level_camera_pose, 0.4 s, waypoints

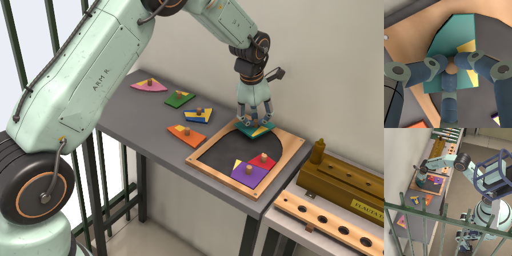R 213 614 882, 23 96 16, 0 17 -99, 10, tips 0 -9 146, 13 9 147, -11 9 147. Base. Camera 678, 3 60 80, 100 -6 0
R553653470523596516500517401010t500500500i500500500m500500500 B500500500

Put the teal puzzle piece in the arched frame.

R553657471522596516499516401000t500509495i488494494m513494493
